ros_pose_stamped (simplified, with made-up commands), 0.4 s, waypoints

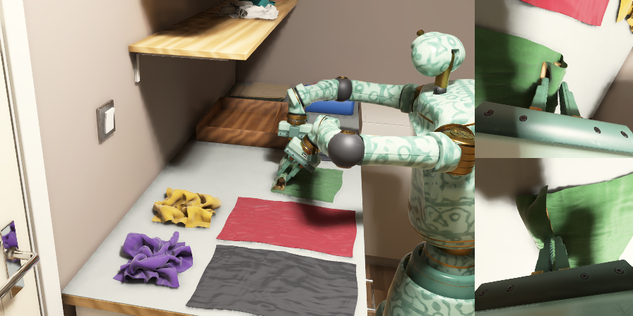R 561 -47 57, 2 17 -99, -100 6 -1, 6. L 576 73 44, 57 -2 -82, 82 -5 57, 20. Base. Camera 466 1579 740, 16 -91 -39, -98 -19 3
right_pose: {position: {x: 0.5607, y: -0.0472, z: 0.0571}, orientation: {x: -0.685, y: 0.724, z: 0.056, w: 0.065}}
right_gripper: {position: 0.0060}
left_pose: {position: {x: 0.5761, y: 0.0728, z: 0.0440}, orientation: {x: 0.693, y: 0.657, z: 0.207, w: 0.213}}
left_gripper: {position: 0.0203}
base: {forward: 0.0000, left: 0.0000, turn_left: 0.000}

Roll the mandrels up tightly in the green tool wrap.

right_pose: {position: {x: 0.5541, y: -0.0472, z: 0.0498}, orientation: {x: -0.685, y: 0.724, z: 0.057, w: 0.064}}
right_gripper: {position: 0.0080}
left_pose: {position: {x: 0.5767, y: 0.0729, z: 0.0444}, orientation: {x: 0.692, y: 0.657, z: 0.205, w: 0.217}}
left_gripper: {position: 0.0125}
base: {forward: -0.0001, left: 0.0000, turn_left: 0.000}
